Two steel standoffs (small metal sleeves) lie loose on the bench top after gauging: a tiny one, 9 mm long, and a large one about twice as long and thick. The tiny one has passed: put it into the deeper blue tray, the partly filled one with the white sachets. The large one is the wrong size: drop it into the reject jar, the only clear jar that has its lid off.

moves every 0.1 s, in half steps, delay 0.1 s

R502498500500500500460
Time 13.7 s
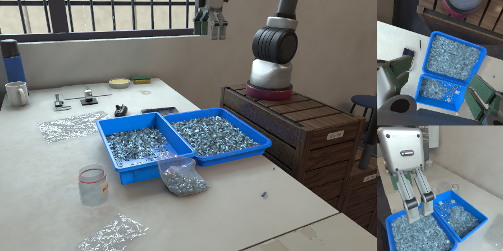C525 R520536509500600500540500408112

R508504491500500500460
R515512478500502500460
R527526459500506500500
R539540441500514500460
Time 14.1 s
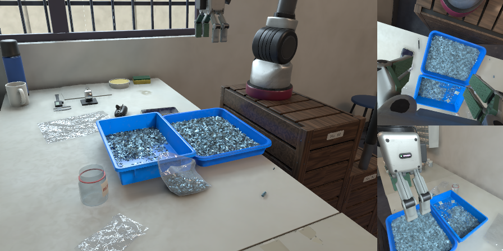C525 R521538506500600500539500408102

R548550426500522502460
R551554421500528502460
R551556419498530500460
R551556419498532500464
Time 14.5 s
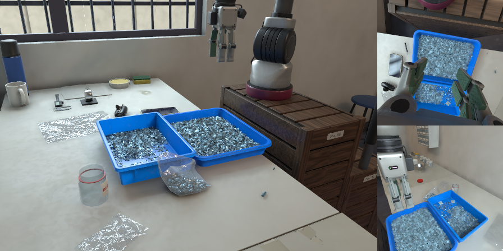C525 R530549491499600502524502403054

R551556419498536500500
R553556419498538500500
R553556419498538500500
R553556421498538500500
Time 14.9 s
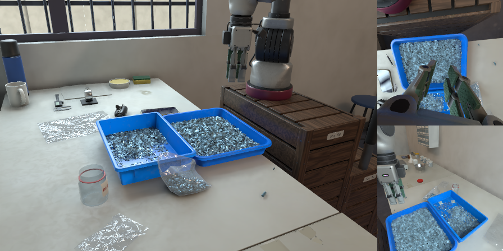C525 R540561474499600503499502400028

R551556421498538500500
R551556421496538499500
R551560421496538501500
R550564425498538500500
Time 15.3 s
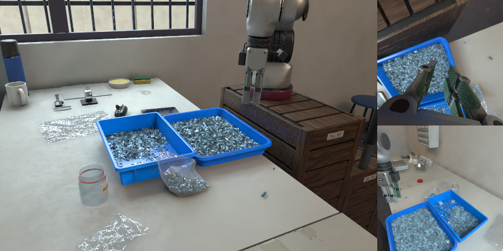C525 R550574457499600503472502404028

R545572432498534500500
R539582441498532500500
R532590452498530500500
R526594464498526500500
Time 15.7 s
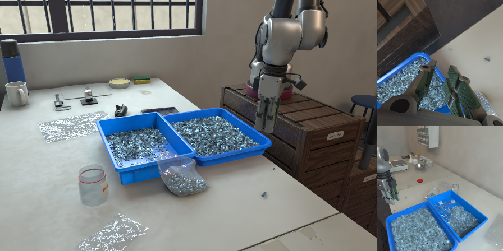C525 R559590444499600503450502413028

R519590477498520500500
R511580488498512500500
R505562495
R502544498
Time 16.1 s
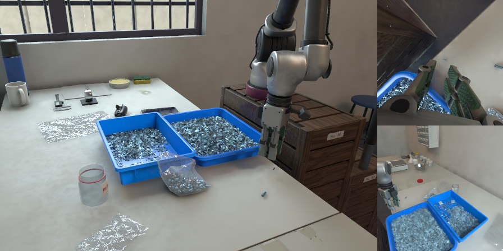C525 R562608439499600504440503420028

R502524500
hold
R500500502
hold
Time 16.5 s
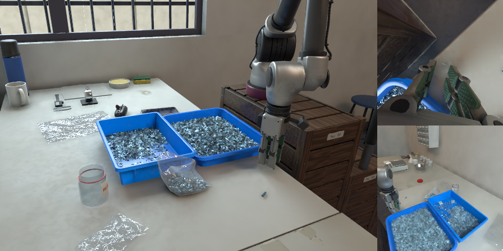C525 R562613439499600503440502420028

R502498502
hold
R502496502
R501494504
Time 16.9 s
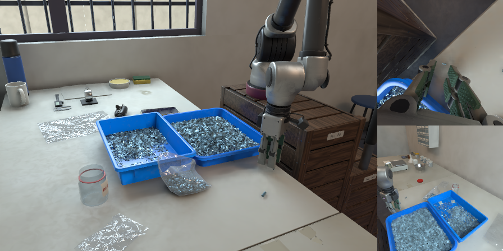C525 R562613439499600503440502420028

hold
hold
hold
R502500500500500500491
R502504498
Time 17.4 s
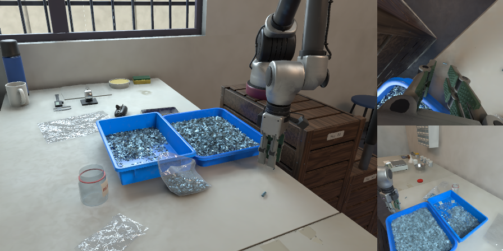C525 R562612439499600503440502420028

R501506496
R499506496
R499508496498502500500
R500508498
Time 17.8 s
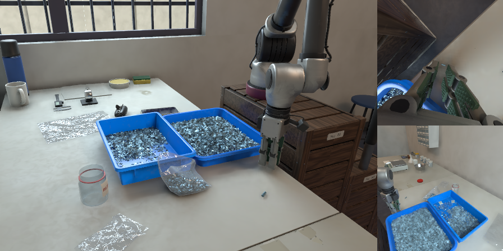C525 R562614438499600503440502420019

R502508500
R502508500
R502510502
R502498502
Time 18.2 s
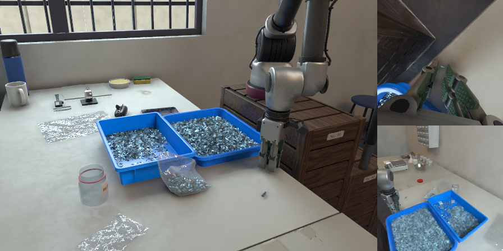C525 R562616438500600502440502420019

R502496502
hold
hold
hold
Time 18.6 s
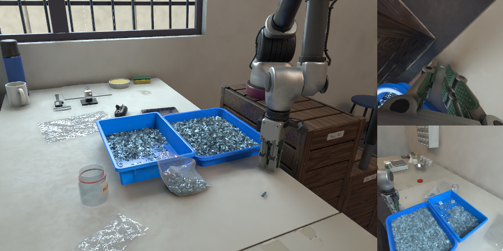C525 R562616438500600502440502420019

hold
R500500502
R500502502500500500489
hold
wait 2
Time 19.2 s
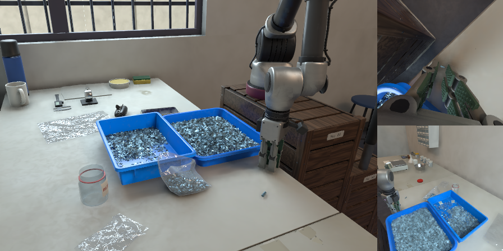C525 R562616438500600502440501420013

hold
hold
R502498500
R502490500
R502480502
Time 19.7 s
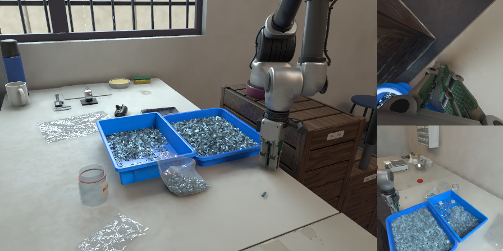C525 R562616438500600502440502420009

R500466502
R500460502
R502470502
hold
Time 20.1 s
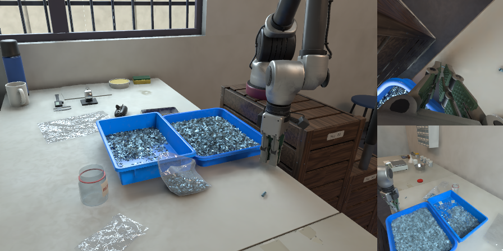C525 R562611438500600502440502420009

hold
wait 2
R500498500
hold
hold
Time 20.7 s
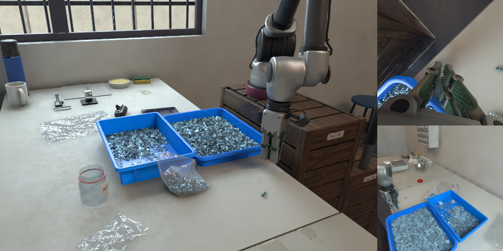C525 R562610438500600503440502420009

hold
R496480501
R489460504
R468444508
R444438513
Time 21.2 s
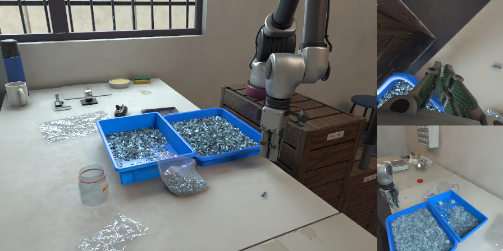C525 R561606438500600502440502420009

R421444517
R408454522
R399468524
R397474524
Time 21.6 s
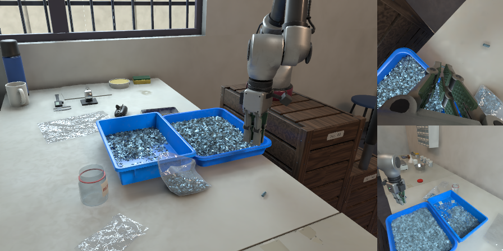C525 R546595441500600502440502420009

R395480523
R395484523
R395488525
R393488523
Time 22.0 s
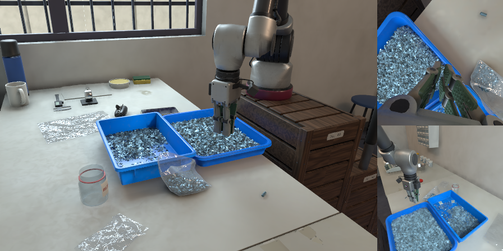C525 R525591446500600502440502420009

R393490523
R393496523
R395506525
R395516523
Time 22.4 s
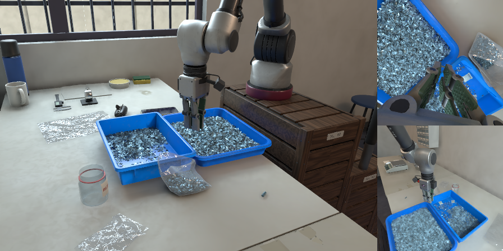C525 R503589450500600502440502420009

R401534523
R412550521
R431566517
R452572513
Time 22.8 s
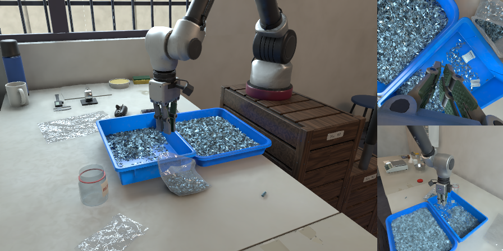C525 R482596455500600502440502420009

R472568507
R487558503
R496544501
R500528502
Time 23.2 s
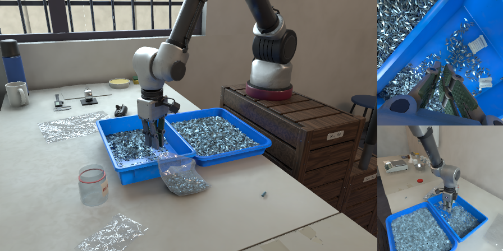C525 R475610456500600503440502420009

R502512502
hold
hold
hold
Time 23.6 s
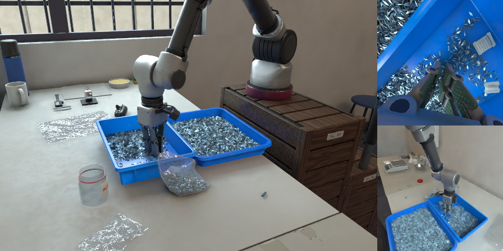C525 R475614457499600503440502420009

hold
hold
hold
R500498500500500500511
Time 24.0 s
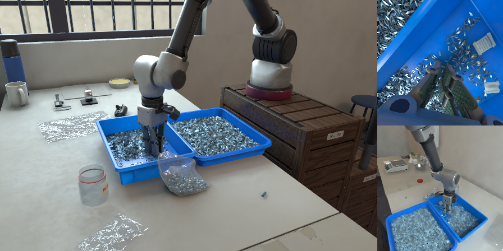C525 R475614457499600503440502420009

hold
hold
hold
hold
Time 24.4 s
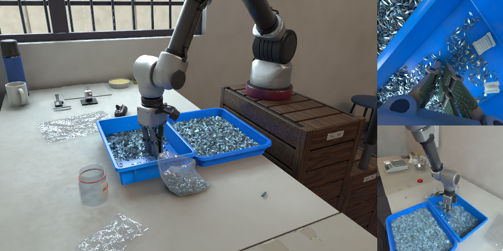C525 R475614456499600503440502420012

hold
hold
hold
hold
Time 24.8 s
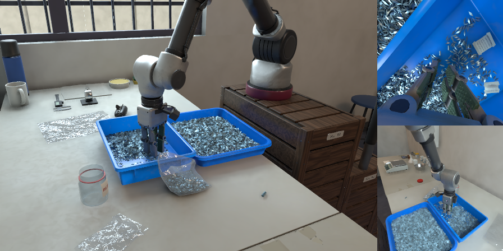C525 R475614456499600503440502420020

hold
hold
hold
hold
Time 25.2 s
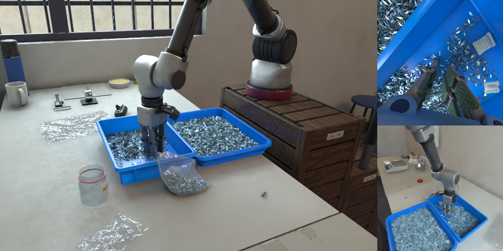C525 R475614456499600503440502420020

hold
hold
hold
hold
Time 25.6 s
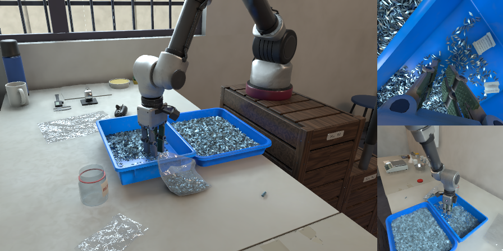C525 R475614456499600503440502420020

hold
hold
hold
hold
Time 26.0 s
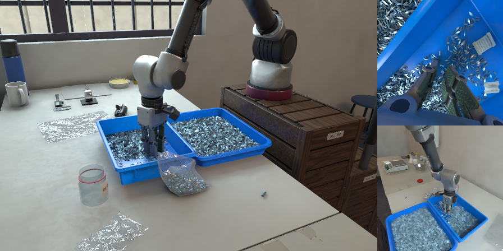C525 R475614456499600503440502420020

hold
hold
hold
hold
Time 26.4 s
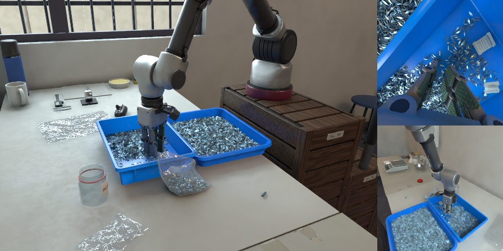C525 R475614456499600503440502420020

hold
hold
hold
R502478500500500500514
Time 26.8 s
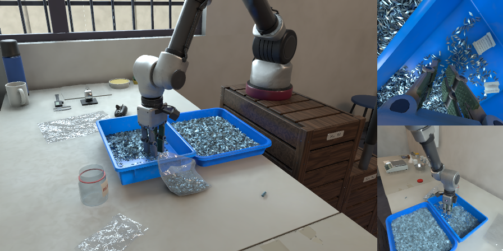C525 R475614456499600503440502420020

R504456499
R511426494
R521408486
R536400475
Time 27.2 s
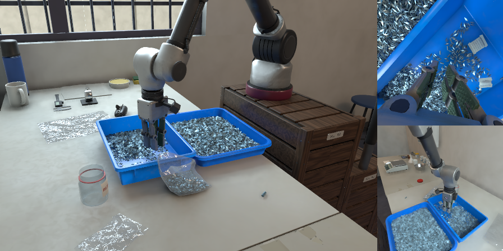C525 R476606456499600503440502420020

R552408464
R569426453
R581444445500502498500
R590464439
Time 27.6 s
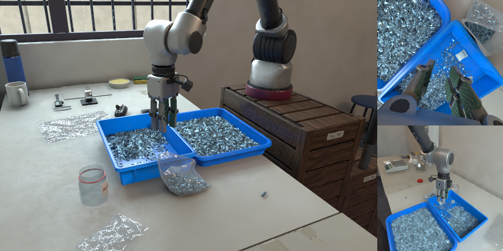C525 R485588449499600503440501420034

R595478436
R597492436498500498500
R597500436
R597504436
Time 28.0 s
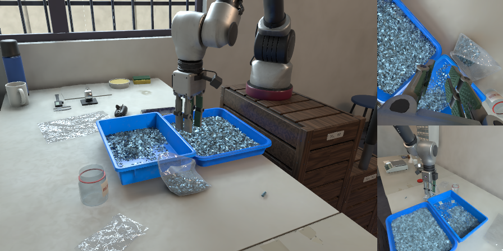C525 R504583436499600503439502421034

R597506434498502498500
R595512436
R594518438
R592530439
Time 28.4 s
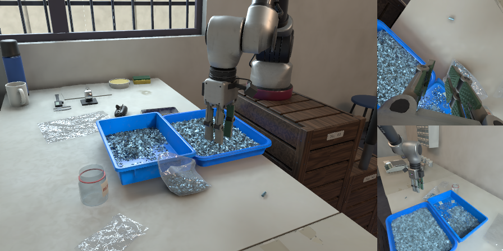C525 R523585423500600503439502421034

R588542440
R578560449
R566572458496502497500
R544576472
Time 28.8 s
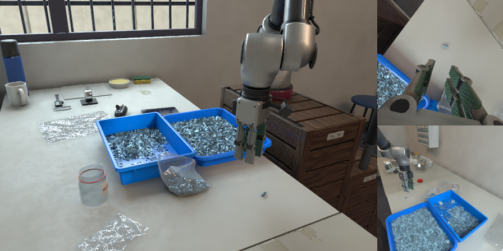C525 R541594411500600503439502421034

R526570483
R513556495498500500500
R506540499
R502518502
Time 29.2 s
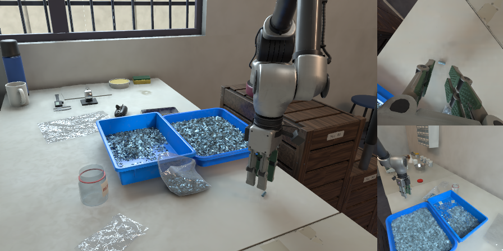C525 R547609406501600502438502422034

R502504502
R502498502
hold
hold
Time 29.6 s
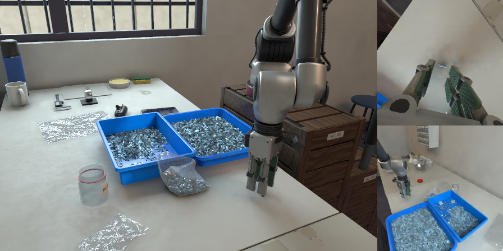C525 R547611406501600501438502422034

R500508502
R500518502
R499520504
R500514502
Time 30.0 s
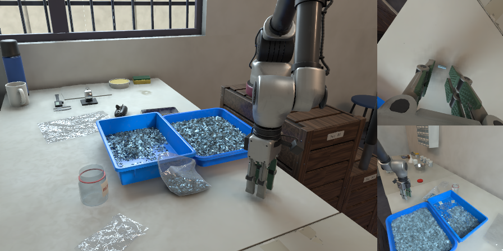C525 R547614406501600501438502422034

R500508502
hold
R502498502500500500482
hold
hold
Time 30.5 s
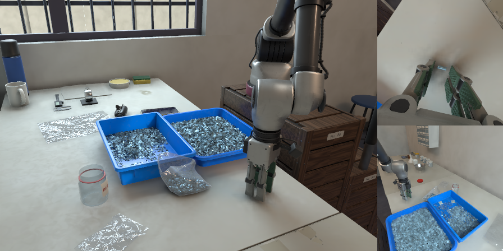C525 R547616406501600501438502422034

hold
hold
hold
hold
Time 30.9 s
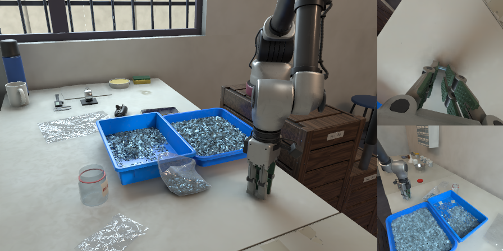C525 R547616406501600501438502422018

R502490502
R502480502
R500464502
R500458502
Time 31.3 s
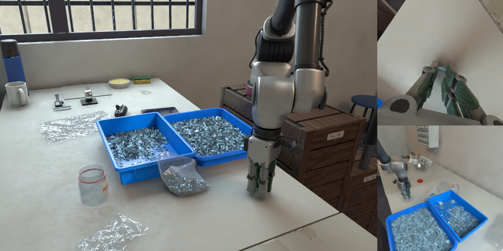C525 R547614406501600501438502422018

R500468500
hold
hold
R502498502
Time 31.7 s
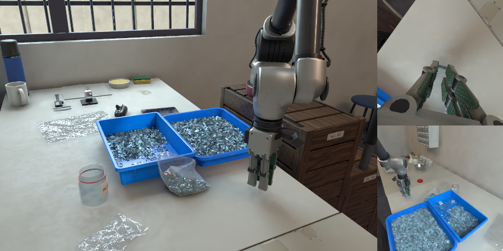C525 R547609406501600502438502422018

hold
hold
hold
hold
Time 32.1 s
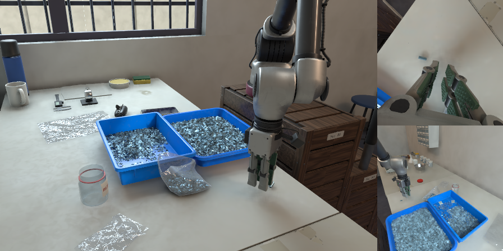C525 R547609406501600502438502422018

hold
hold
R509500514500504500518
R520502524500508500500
